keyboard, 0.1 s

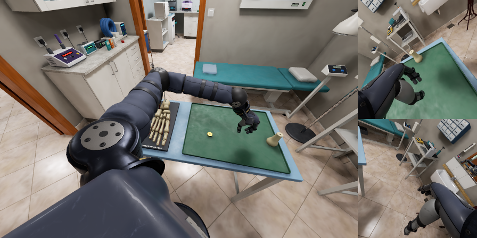R 570 306 -248, 0 100 0, 87 0 49, 96, tips 15 -12 123, 21 106 124, 4 106 125, -13 107 122, -28 104 102. L 325 481 361, -2 100 0, -100 -2 -3, 25, tips 15 -27 125, 24 -66 125, 6 -67 126, -10 -40 66, -22 -39 59. Base. Head 51 48. Camera 592, 0 74 67, 100 0 0

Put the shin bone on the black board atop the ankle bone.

L> d27 r3 s1 q1 x1
